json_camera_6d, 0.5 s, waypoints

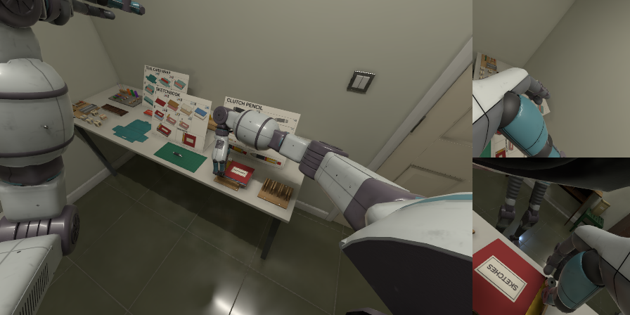R -67 54 876, 0 69 72, -30 69 -66, 22, tips 21 37 153, 33 79 154, 9 79 154. L -276 -356 423, 59 -33 74, 79 41 -45, 119, tips 21 14 152, 30 -130 154, 6 -130 154. Base. Head -22 46. Camera 749, 0 -69 -72
{"right": {"position": [-0.067, 0.054, 0.876], "rotation": [0.953, 0.223, -0.207, -0.304, 0.686, -0.661], "gripper": 0.022, "thumb": [0.021, 0.037, 0.153], "index": [0.033, 0.079, 0.154], "middle": [0.009, 0.079, 0.154]}, "left": {"position": [-0.276, -0.356, 0.423], "rotation": [0.152, -0.852, -0.500, 0.794, 0.407, -0.451], "gripper": 0.119, "thumb": [0.021, 0.014, 0.152], "index": [0.030, -0.130, 0.154], "middle": [0.006, -0.130, 0.154]}, "base": [0.000, 0.000, 0.000], "head": [-0.386, 0.803]}

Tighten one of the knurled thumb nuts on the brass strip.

{"right": {"position": [-0.068, 0.055, 0.876], "rotation": [0.945, 0.233, -0.230, -0.327, 0.682, -0.654], "gripper": 0.014, "thumb": [0.021, 0.041, 0.153], "index": [0.033, 0.075, 0.154], "middle": [0.009, 0.075, 0.154]}, "left": {"position": [-0.277, -0.356, 0.424], "rotation": [0.152, -0.852, -0.500, 0.794, 0.407, -0.452], "gripper": 0.119, "thumb": [0.021, 0.013, 0.152], "index": [0.030, -0.130, 0.154], "middle": [0.006, -0.130, 0.154]}, "base": [0.000, 0.000, 0.000], "head": [-0.388, 0.803]}
